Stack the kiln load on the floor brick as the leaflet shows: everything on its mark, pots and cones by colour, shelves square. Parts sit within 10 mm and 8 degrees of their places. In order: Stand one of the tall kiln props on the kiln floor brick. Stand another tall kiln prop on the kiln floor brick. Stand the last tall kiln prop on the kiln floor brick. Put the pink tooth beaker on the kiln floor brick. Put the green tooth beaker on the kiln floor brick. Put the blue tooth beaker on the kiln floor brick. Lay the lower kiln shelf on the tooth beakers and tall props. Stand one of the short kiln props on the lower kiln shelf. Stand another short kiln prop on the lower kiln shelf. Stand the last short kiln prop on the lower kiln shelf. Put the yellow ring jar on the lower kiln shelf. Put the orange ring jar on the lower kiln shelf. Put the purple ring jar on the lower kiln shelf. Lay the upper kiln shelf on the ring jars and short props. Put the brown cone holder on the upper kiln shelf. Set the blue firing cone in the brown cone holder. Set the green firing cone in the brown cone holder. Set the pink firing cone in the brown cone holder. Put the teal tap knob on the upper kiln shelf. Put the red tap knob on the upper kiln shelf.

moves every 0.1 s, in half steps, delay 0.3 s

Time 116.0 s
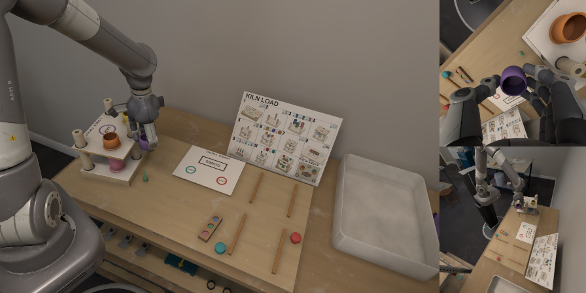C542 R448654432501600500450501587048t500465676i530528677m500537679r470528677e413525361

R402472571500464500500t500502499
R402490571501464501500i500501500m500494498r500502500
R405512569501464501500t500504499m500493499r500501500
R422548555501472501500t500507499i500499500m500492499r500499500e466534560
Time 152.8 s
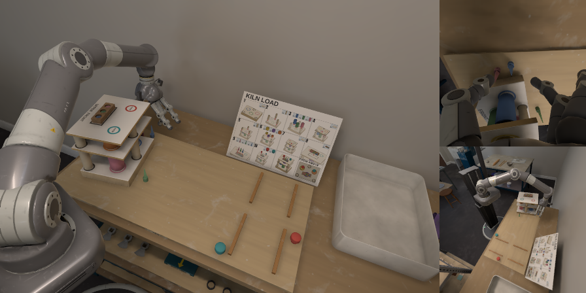C542 R437690504502599490589494455076t500450676i530624657m500549678r470625657e406589422

hold
R501522499t500508500m500492500
R500548497t500512500m500488500e494526506
R500572497t500512500m500488500e497542511
R499580499t500512500m500488500e503546511
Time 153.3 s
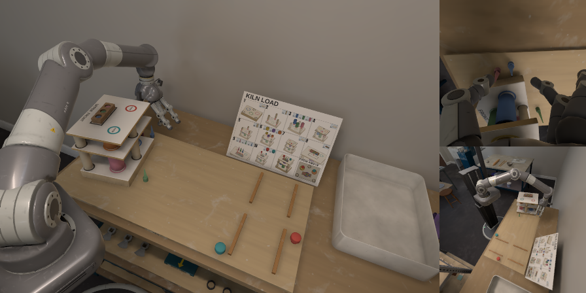C542 R437690504502600490589494455075t500450676i530624657m500548678r470625657e406589422

R501568499501502501500t500512500m500488500e504538507
R501544499t500513500m500488500
R501520499t500513500m500488500
Rt500513500m500488500
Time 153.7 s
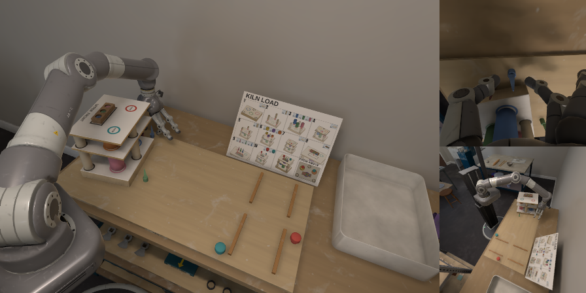C542 R437706504502599490589494455048t500463676i530624657m500534678r470625657e406597424

Rt500505498i500499501m500494498r500499501
Rt500510496i500495505m500486495r500496503
R499496499t500514495i500493506m500480492r500492506
R499478499t500514495i500492506m500479492r500492506
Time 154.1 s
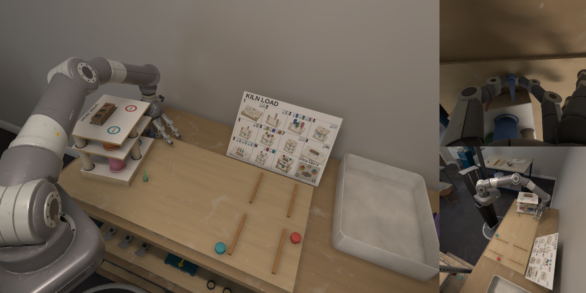C542 R437710504501600490589495454019t500477676i530624657m500520678r470625657e407601425

R500456500i500492506m500481493r500492506
R501426501i500492506r500492506
R500404500i500492505r500492505
R501384499i500492505m500480492r500492505
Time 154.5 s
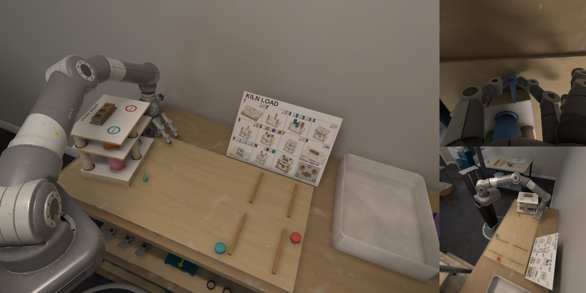C542 R437707504501600491589495455014t500480675i530616664m500517677r470617663e406599425

R500376497i500492505r500492505
R499372496i500492505r500492505
R496372493497498500500i500492505r500492505
R489372486i500494503r500493503
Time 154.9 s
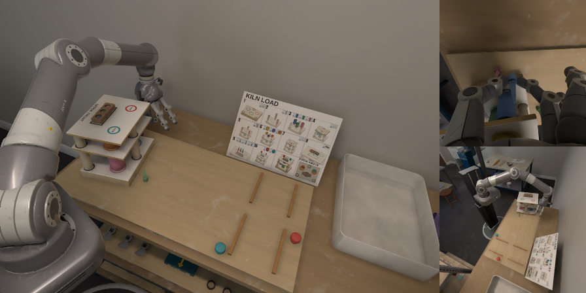C542 R437681504501600491589495454014t500480675i530606671m500517677r470606671e405583420

R481376474497496500500
R466390453500494500500
R453408434500492500500i500498501r500498501
R440444417497492500500
